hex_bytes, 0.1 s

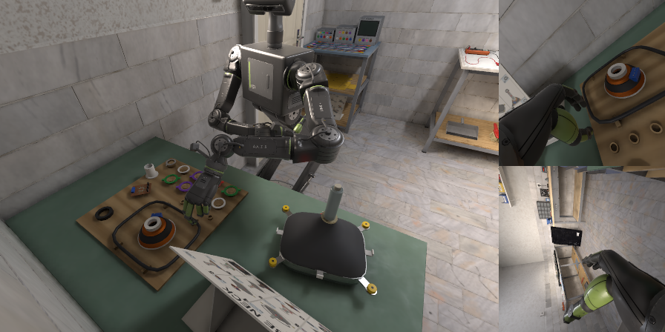R 260 476 863, 80 -34 50, 59 59 -55, 96, tips 15 -12 123, 21 106 124, 4 106 125, -13 107 122, -28 104 102. L -172 557 473, -8 99 -11, 53 14 83, 40, tips 15 -19 124, 24 -75 125, 6 -74 125, -10 -40 66, -22 -39 60. Base. Camera 650, -2 62 78, 100 3 0

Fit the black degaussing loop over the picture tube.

80080080080080080000080080080080080080080080080080080080080080080094F82585281F80980D952800800800800800800800800800800800800800800800800800800
